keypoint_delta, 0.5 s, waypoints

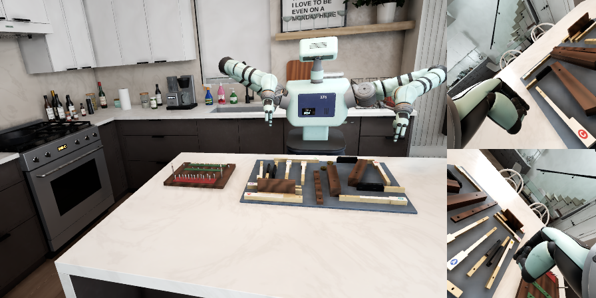R 183 329 1240, 0 100 0, -28 0 -96, 0, tips 17 37 67, 15 38 104, 5 37 63. L 668 394 1100, -17 98 -4, 28 9 96, 0, tips 17 -37 68, 14 -40 105, 5 -36 63. Base. Camera 1450, -3 33 95, 100 8 0

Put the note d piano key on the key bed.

R500500499t500500500i499502500m500500500 L407435520532502508532504508t500500501i500500500m500500500 B500500500
